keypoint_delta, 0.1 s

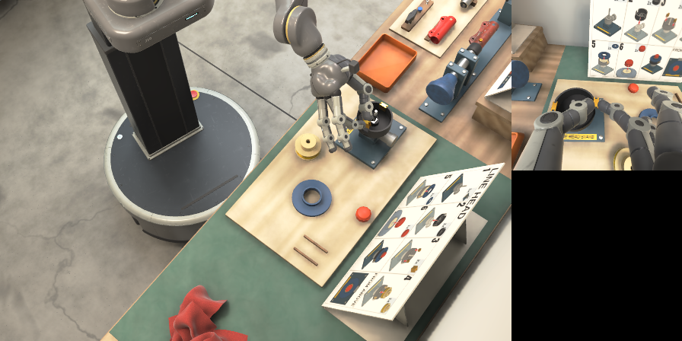R 188 1329 792, 57 63 -52, -65 -5 -76, 4, tips 0 -16 176, 30 95 176, 0 11 178, -30 95 176. Camera 1477, -5 89 44, 100 5 0

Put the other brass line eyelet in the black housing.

R500506500500498497506498504t500507498i500500501m500489495r500500500
